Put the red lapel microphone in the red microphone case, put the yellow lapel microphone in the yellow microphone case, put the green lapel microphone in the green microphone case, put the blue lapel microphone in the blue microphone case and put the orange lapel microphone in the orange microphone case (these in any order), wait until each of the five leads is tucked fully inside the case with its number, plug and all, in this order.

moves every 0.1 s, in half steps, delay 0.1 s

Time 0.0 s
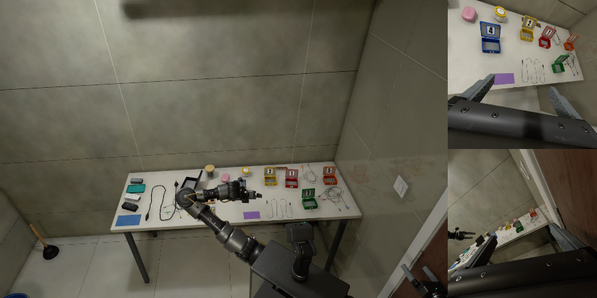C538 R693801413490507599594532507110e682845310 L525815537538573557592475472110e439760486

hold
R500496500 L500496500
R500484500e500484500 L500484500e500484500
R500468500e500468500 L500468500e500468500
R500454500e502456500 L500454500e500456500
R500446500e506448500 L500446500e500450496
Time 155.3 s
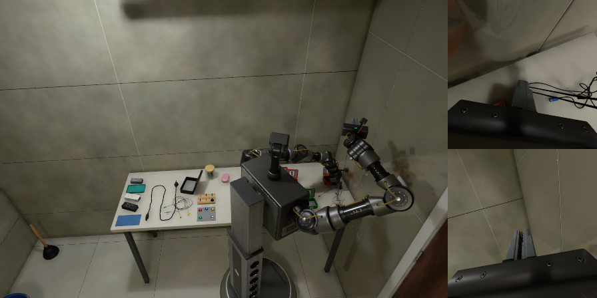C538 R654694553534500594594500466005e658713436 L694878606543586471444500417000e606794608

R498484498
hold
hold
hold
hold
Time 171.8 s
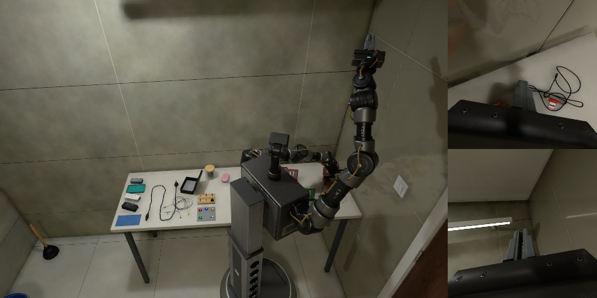C538 R641589541527442577594500466005e624684458 L694878606543586471444500417000e606794608

R500488500
R498488500502500500500
R498488500504500500500
R500486500
R502488502504500500500
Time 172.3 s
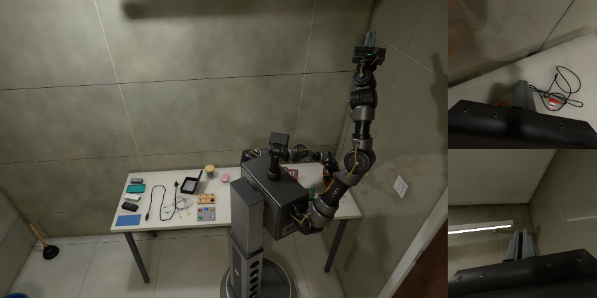C538 R640586541527440575594500466005e621683460 L694878606543586471444500417000e606794608

R500488502
R500488500502502498500
R498486498502502498500
R498486500504500500500
R498488502504500500500
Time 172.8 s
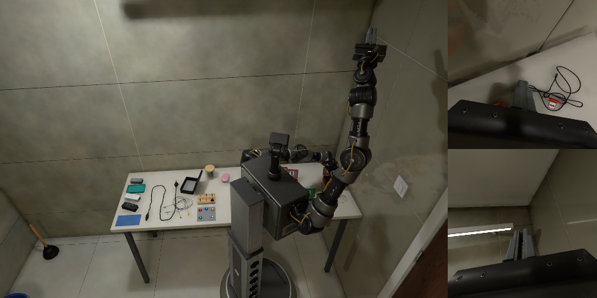C538 R640582541527438574594500466005e618682464 L694878606543586471444500417000e606794608

R500490502
R502492500
hold
hold
hold
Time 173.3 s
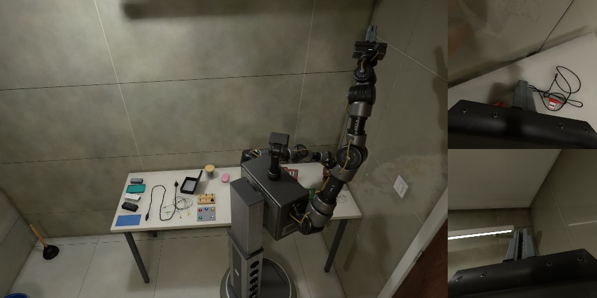C538 R640581541527437573594500466005e616682465 L694878606543586471444500417000e606794608

hold
hold
hold
hold
hold
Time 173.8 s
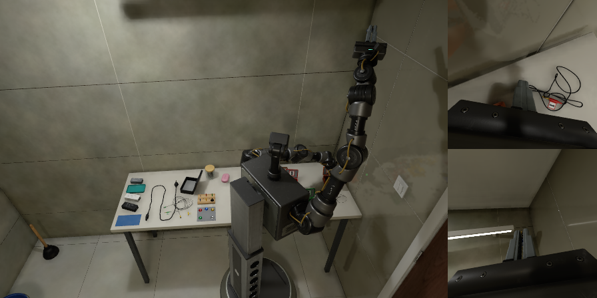C538 R640581541527437573594500466005e616682465 L694878606543586471444500417000e606794608

hold
hold
hold
hold
hold
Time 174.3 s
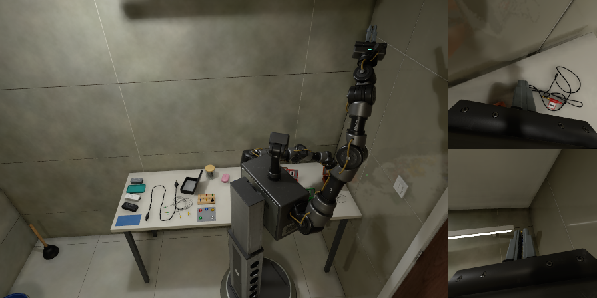C538 R640581541527437573594500466005e616682465 L694878606543586471444500417000e606794608

hold
hold
hold
hold
hold
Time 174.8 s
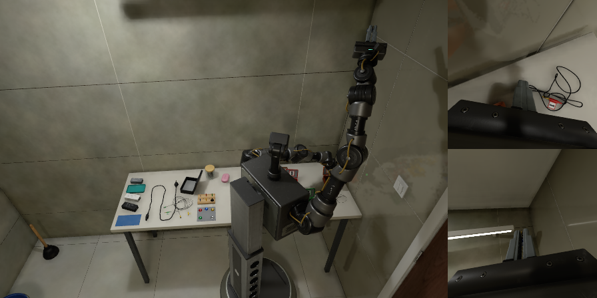C538 R640581541527437573594500466005e616682465 L694878606543586471444500417000e606794608

hold
hold
hold
hold
hold
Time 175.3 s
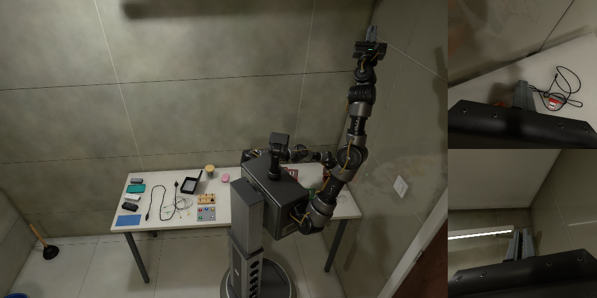C538 R640581541527437573594500466005e616682465 L694878606543586471444500417000e606794608

hold
hold
hold
hold
hold
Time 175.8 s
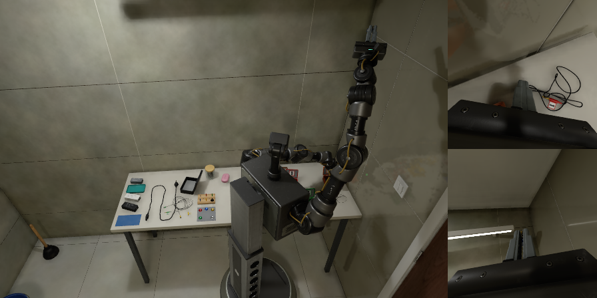C538 R640581541527437573594500466005e616682465 L694878606543586471444500417000e606794608

hold
hold
hold
hold
hold
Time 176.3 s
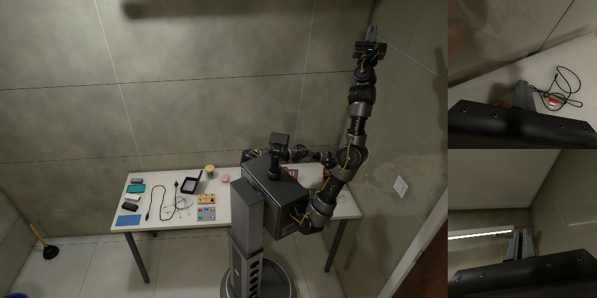C538 R640581541527437573594500466005e616682465 L694878606543586471444500417000e606794608

hold
hold
hold
hold
hold
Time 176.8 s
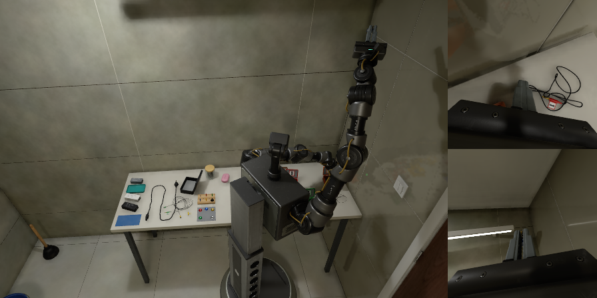C538 R640581541527437573594500466005e616682465 L694878606543586471444500417000e606794608

hold
hold
hold
hold
hold
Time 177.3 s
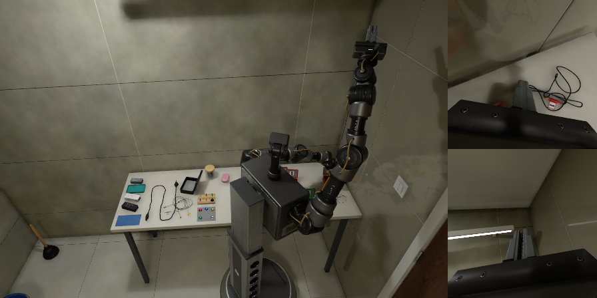C538 R640581541527437573594500466005e616682465 L694878606543586471444500417000e606794608

hold
hold
hold
hold
hold
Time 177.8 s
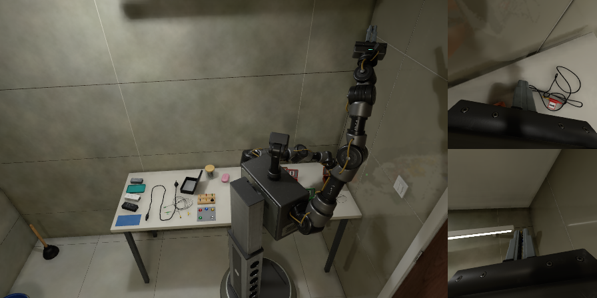C538 R640581541527437573594500466005e616682465 L694878606543586471444500417000e606794608

hold
hold
hold
hold
hold
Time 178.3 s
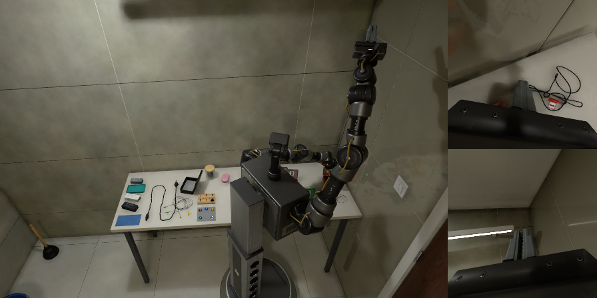C538 R640581541527437573594500466005e616682465 L694878606543586471444500417000e606794608

hold
hold
hold
hold
hold
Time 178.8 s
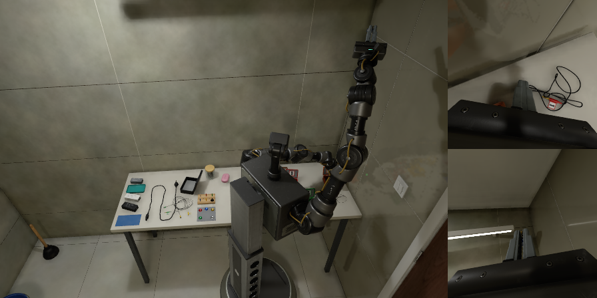C538 R640581541527437573594500466005e616682465 L694878606543586471444500417000e606794608

hold
hold
hold
hold
hold
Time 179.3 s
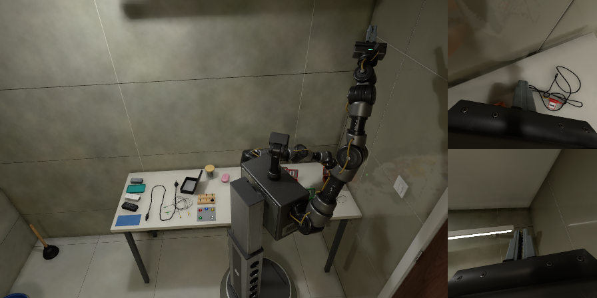C538 R640581541527437573594500466005e616682465 L694878606543586471444500417000e606794608

hold
hold
hold
hold
hold
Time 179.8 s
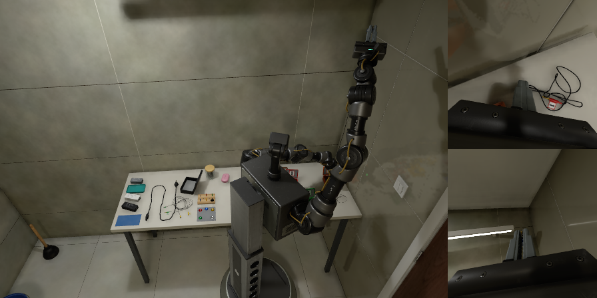C538 R640581541527437573594500466005e616682465 L694878606543586471444500417000e606794608

hold
hold
hold
hold
hold
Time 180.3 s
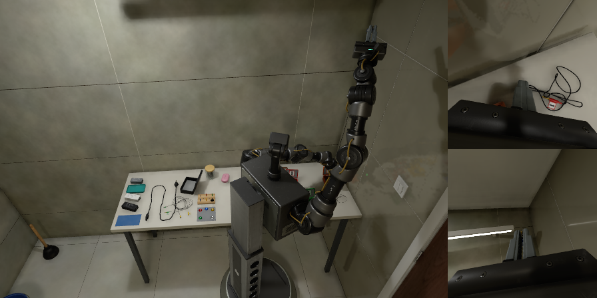C538 R640581541527437573594500466005e616682465 L694878606543586471444500417000e606794608

hold
hold
hold
hold
hold
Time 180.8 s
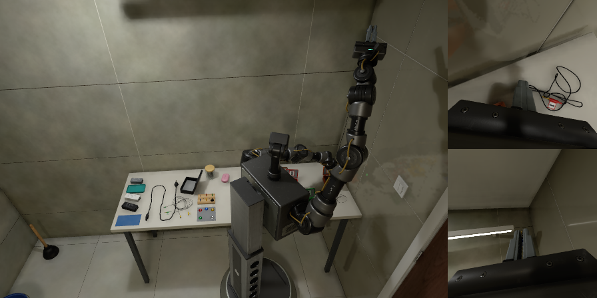C538 R640581541527437573594500466005e616682465 L694878606543586471444500417000e606794608

hold
hold
hold
hold
hold
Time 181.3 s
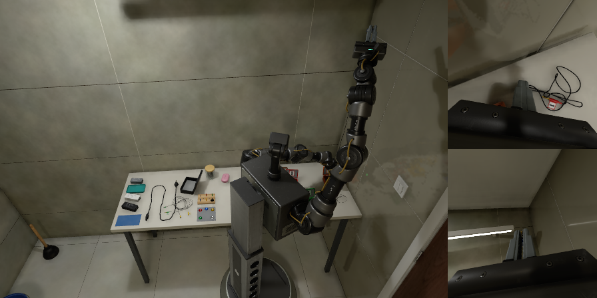C538 R640581541527437573594500466005e616682465 L694878606543586471444500417000e606794608

hold
hold
hold
hold
hold
